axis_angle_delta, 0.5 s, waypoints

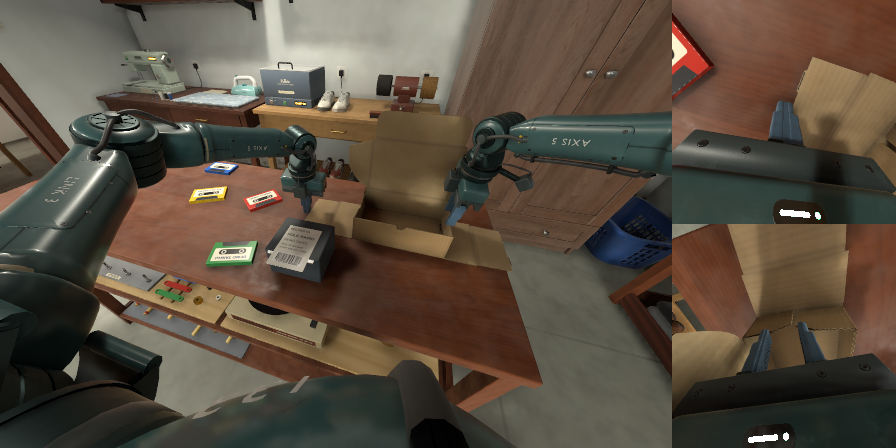R 602 -118 73, 17 5 -99, -99 -3 -17, 38. L 589 262 13, 12 5 -99, 10 -99 -4, 0. Base. Head 17 41. Camera 107 25 415, 72 22 -66, 29 -96 0

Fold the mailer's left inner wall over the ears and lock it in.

right position: 0.0 0.1 -1.2; rotation: 0.08 1.00 0.03 0.4; gripper: 3.8
left position: 0.1 -1.2 3.3; rotation: -1.00 0.00 -0.01 16.2; gripper: 0.1
base: 0.0 0.0 0.0
